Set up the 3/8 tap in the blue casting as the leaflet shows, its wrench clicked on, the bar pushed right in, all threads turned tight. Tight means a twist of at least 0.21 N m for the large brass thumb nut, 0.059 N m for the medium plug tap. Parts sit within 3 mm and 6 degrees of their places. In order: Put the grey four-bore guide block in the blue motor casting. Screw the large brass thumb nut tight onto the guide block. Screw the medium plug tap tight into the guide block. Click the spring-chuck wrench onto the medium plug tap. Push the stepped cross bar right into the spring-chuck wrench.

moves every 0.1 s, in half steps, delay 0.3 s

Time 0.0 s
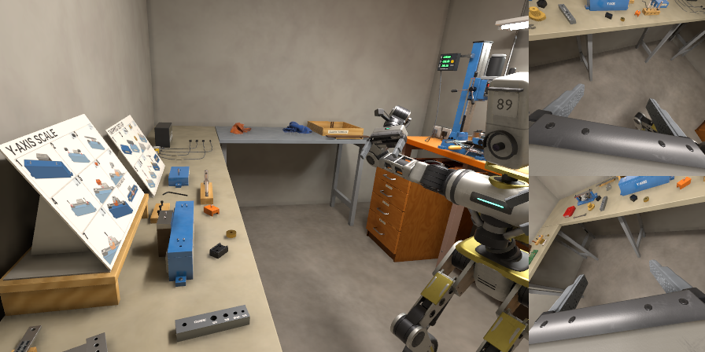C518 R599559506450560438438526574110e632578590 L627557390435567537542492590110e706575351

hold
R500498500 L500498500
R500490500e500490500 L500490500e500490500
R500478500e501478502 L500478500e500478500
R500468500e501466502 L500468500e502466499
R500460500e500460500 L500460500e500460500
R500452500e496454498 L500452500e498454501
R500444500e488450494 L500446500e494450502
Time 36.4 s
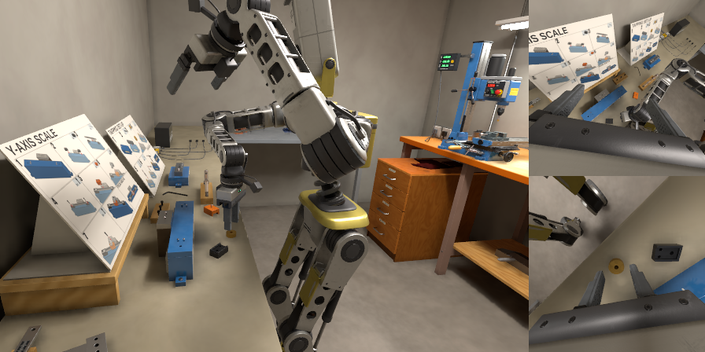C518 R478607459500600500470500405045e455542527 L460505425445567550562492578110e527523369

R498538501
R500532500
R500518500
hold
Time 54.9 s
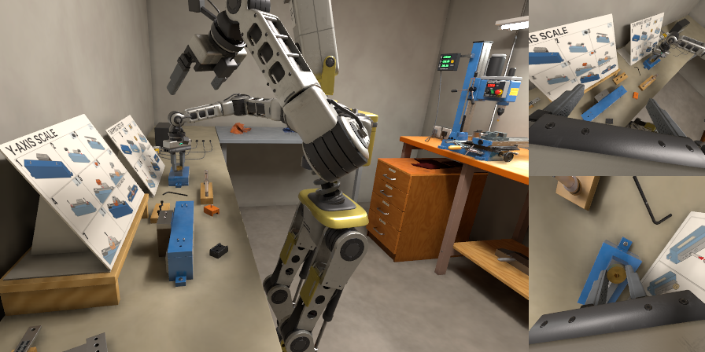C518 R408599570500600500430500429031e473530598 L460505425445567550562492578110e528523369

R499500498500618500500
R499500498499618498500
R497500500499618498500
R497500500500618500500
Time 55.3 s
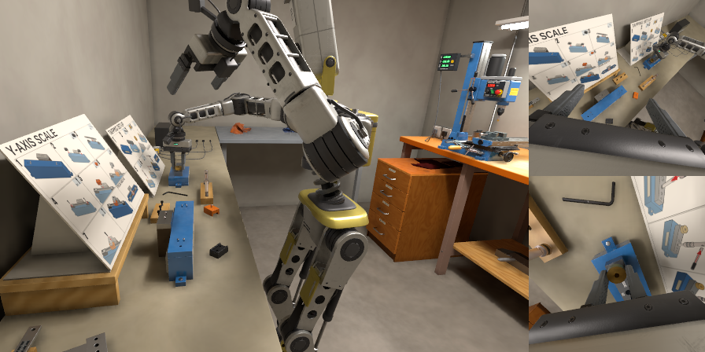C518 R408599570500600500401500511031e473529598 L460505425445567550562492578110e528523369

R497500500500618500500e496496498
R497500500500618500500
R496500501500618500500
R496500501500618500500
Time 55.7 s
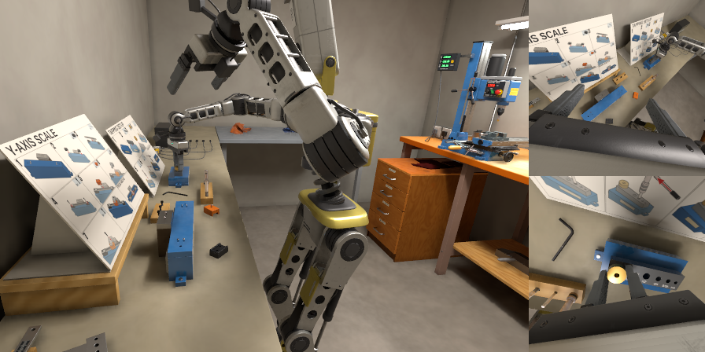C518 R409599570500600500446500584031e473529598 L460505425445567550562492578110e528523369

R496500501500620500500e497494500
R496500501501620502500
R496500501501618502500
R497500502500618500500
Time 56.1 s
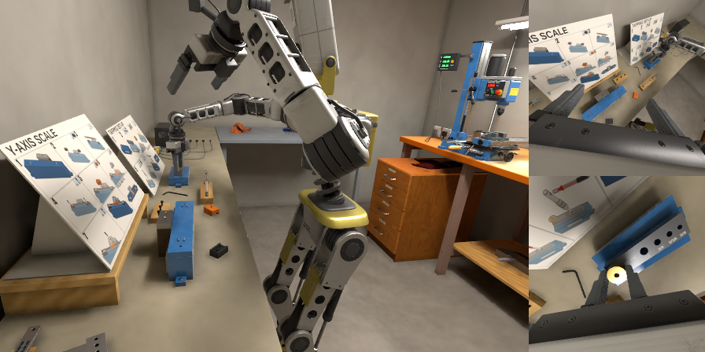C518 R409599570501600500532500595031e473529598 L460505425445567550562492578110e528523369

R497500502500618500500
R497500502500618500500
R497500502500616500500e497496500
R498500504502600499500
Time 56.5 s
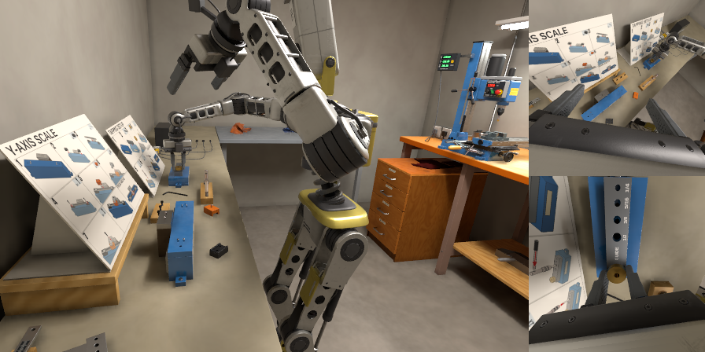C518 R408599570500600500594500533031e473528598 L460505425445567550562492578110e528523369

R500500503502578499500
R500500503500546500500
hold
hold
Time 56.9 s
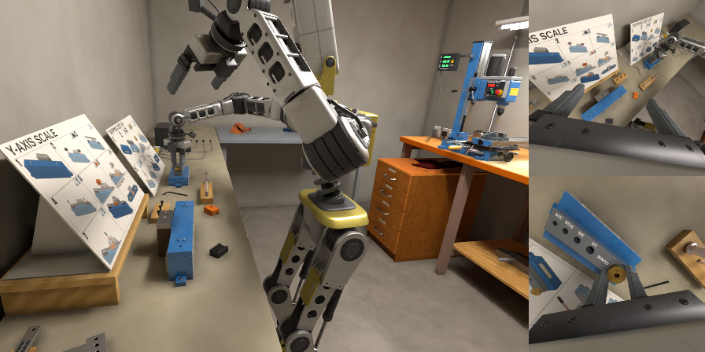C518 R408599570500600500588500452031e473528598 L460505425445567550562492578110e528523369

hold
R500500503500468500510
R500500503500434500509
R500500503500408500500
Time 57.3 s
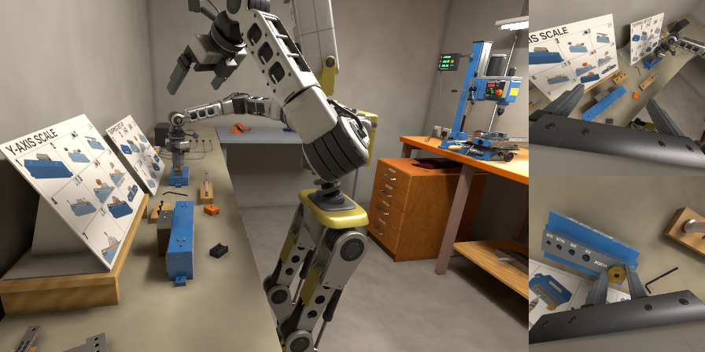C518 R408599570500600500576500435031e473528598 L460505425445567550562492578110e528523369

R500500500500390500500
R500500497500384500500e497496500
R502502499500382500500
R500500500501382502500
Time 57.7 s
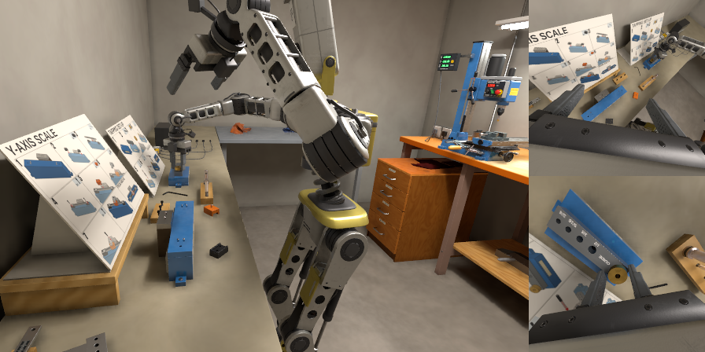C518 R408599570500600500596500473040e473529598 L460505425445567550562492578110e528523369

R500500500501382502500
R500500500500382500500
R500500500500382500500
R500500500500382500500e497494500
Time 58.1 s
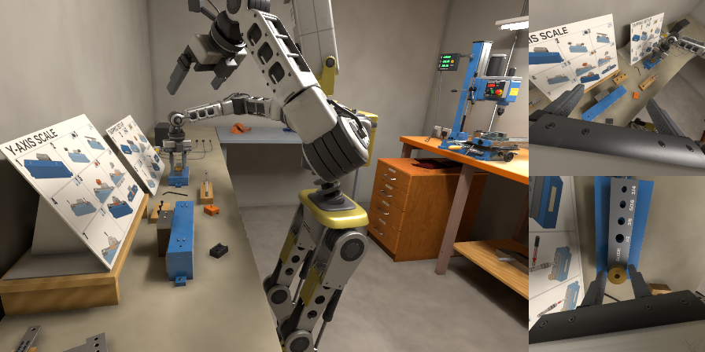C518 R408600570500600500581500558040e473529598 L460505425445567550562492578110e528523369

R500500500500382500500
R500500500500382500500
R500500500500382500500
R500500500500382500500
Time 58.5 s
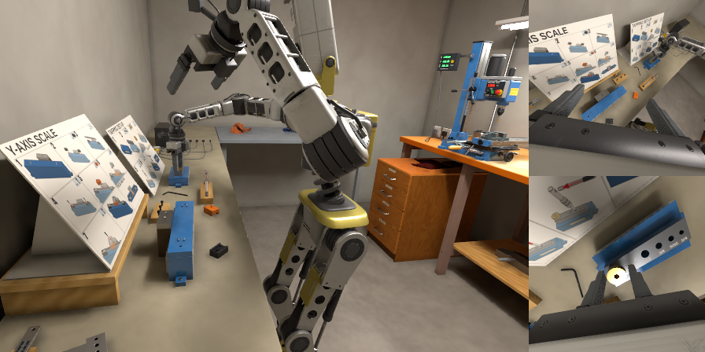C518 R408600570500600500505500600040e473529598 L460505425445567550562492578110e528523369

R500500500500382500500
R500500500500382500500
R498500501500382500500e500496500
R500500500500382500500
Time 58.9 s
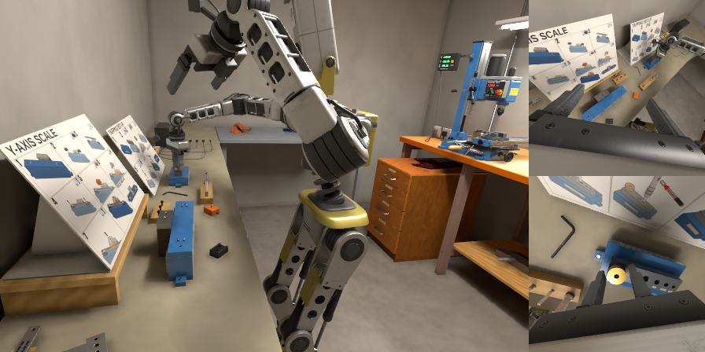C518 R408599570500600500425500566040e473529598 L460505425445567550562492578110e528523369

R499500498498382501500
R500500500500382500500
R500500500500384500500
R500500500500384500500
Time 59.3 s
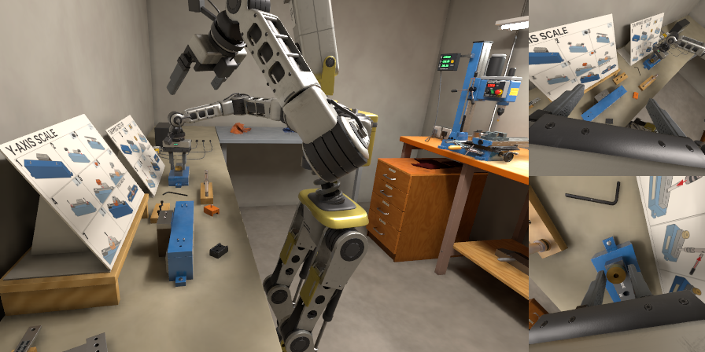C518 R408599570500600500402500482040e473529598 L460505425445567550562492578110e528523369

R500500500500384500500e500498500
R500500500500400500500
R500500500500428500460
R500502500500488500500
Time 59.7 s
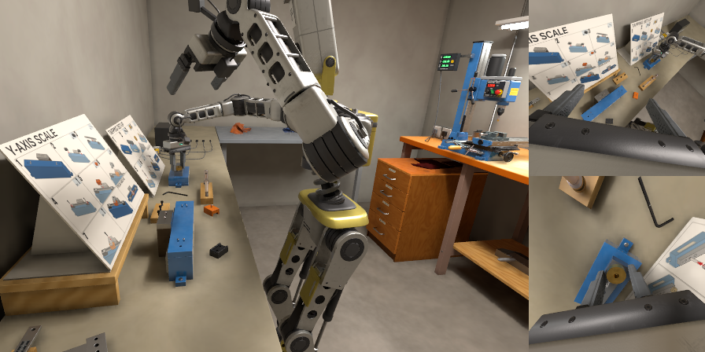C518 R408599570500600500452500412040e473530598 L460505425445567550562492578110e528523369

R500500500500548500500
R500500500500588500500
R500500500500608500500e501494502
R500500500500616500500
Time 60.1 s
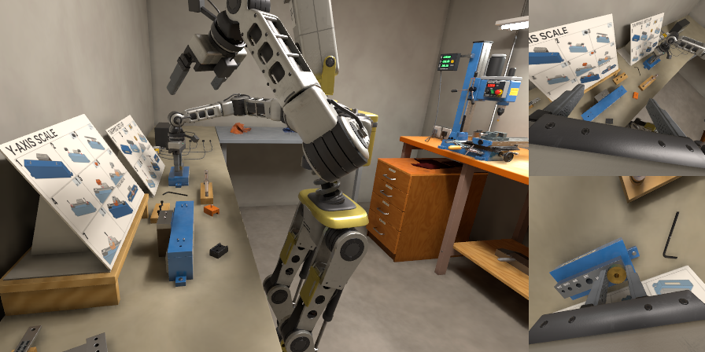C518 R408599570500600500498500400031e473530598 L460505425445567550562492578110e528523369

R500500500500618500500
R500500500500618500500
R499500498500618500500
R499500498500618500500e500494500
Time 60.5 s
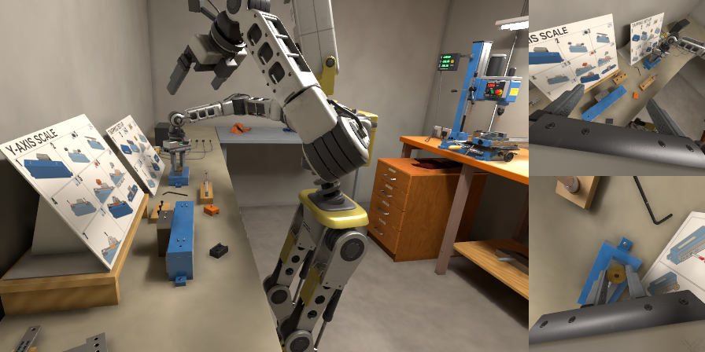C518 R408600570500600500430500429031e473529598 L460505425445567550562492578110e528523369

R499500498500618500500
R499500498500618500500
R497500500500618500500
R497500500500618500500
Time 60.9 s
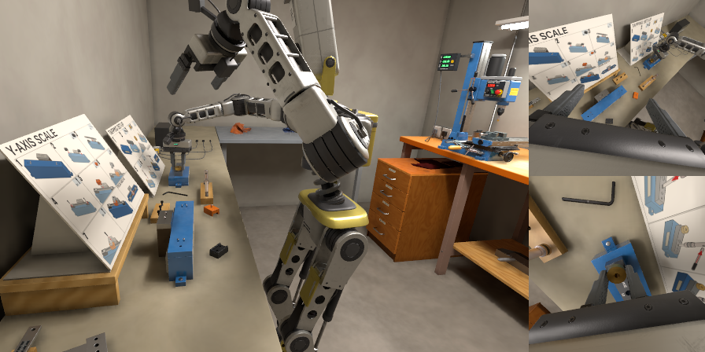C518 R408600570500600500401500511031e473529598 L460505425445567550562492578110e528523369

R497500500500618500500e500494500
R497500500498618501500
R497500500498618501500
R496500501500620500500
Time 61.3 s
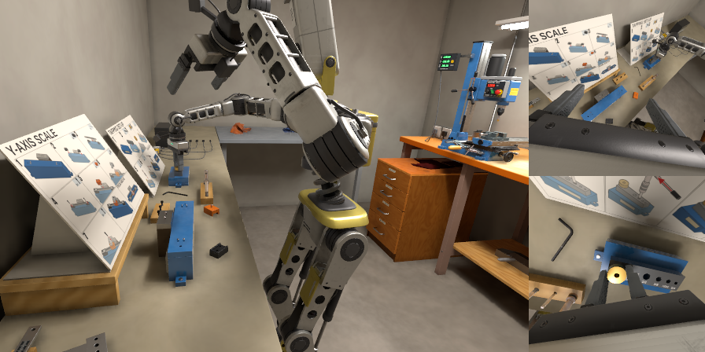C518 R409600570500600500446500584031e473529598 L460505425445567550562492578110e528523369

R496500501500620500500
R496500501498618501500
R497500502500618500500e497494500
R497500502500618500500
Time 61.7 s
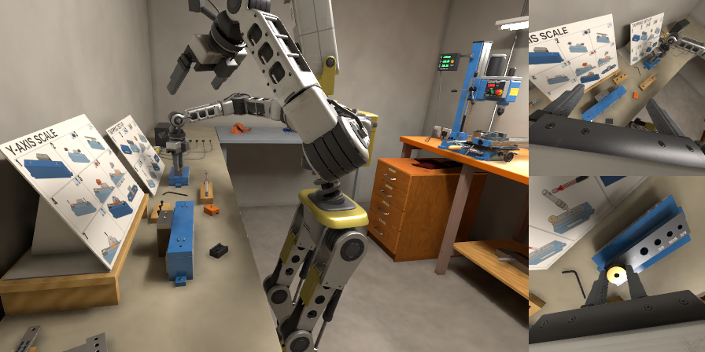C518 R409600570501600500533500594031e473529598 L460505425445567550562492578110e528523369

R497500502501618502500
R497500502500618500500
R497500502500616500500
R497500502500600500500
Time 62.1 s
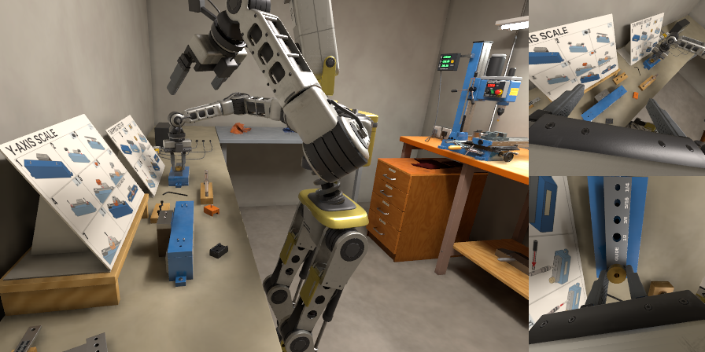C518 R408600570501600500594500533031e473528598 L460505425445567550562492578110e528523369

R500500503500578500500e498494501
R500500503500546500500
hold
hold
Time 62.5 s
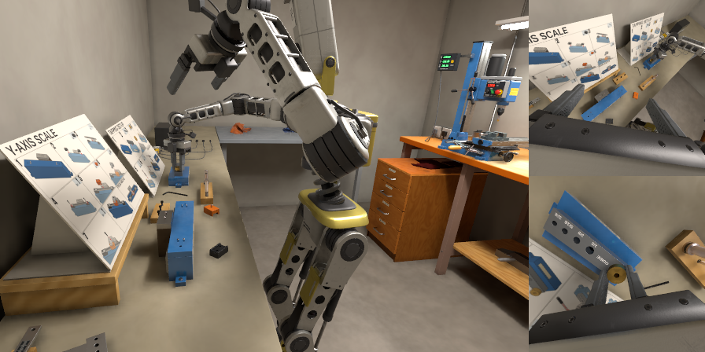C518 R408600570500600500588500452031e473529598 L460505425445567550562492578110e528523369

hold
R500500503500468500510
R500500503500434500509
R500500500500408500500
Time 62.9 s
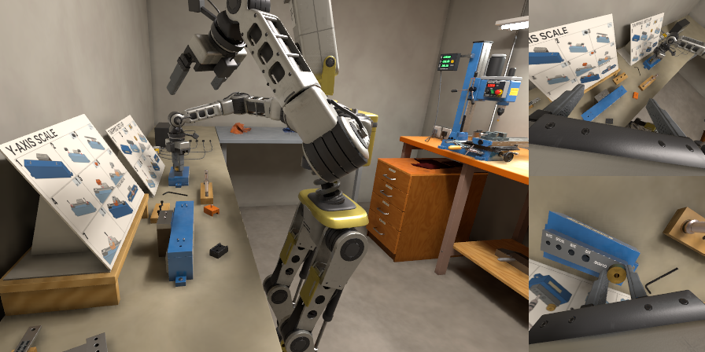C518 R408600570500600500576500435031e473528598 L460505425445567550562492578110e528523369

R500500500500390500500
R500500500500384500500
R500502500500382500500e497496500
R500502500500382500500
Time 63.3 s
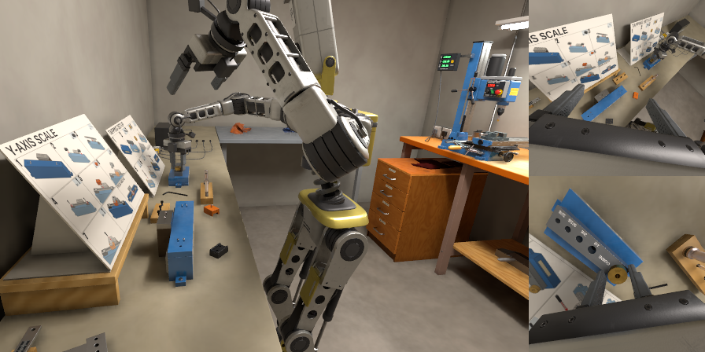C518 R408600570500600500596500473040e473528598 L460505425445567550562492578110e528523369

R499498498501382502500
R500500500501382502500
R501500502500382500500
R500500500500382500500
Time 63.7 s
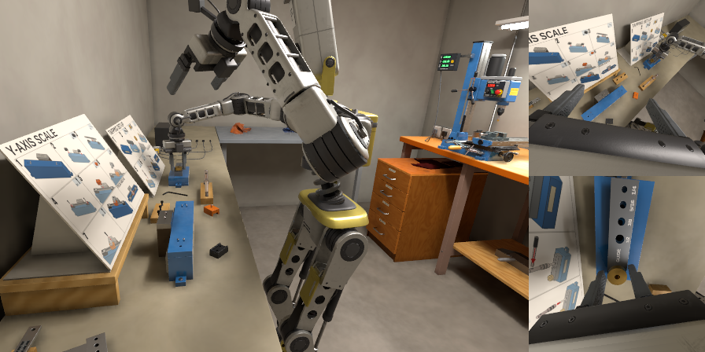C518 R408600570501600500581500559040e472528598 L460505425445567550562492578110e528523369

R500500500500382500500
R502500499500382500500e501496502
R500500500500384500500
R500500500500382500500
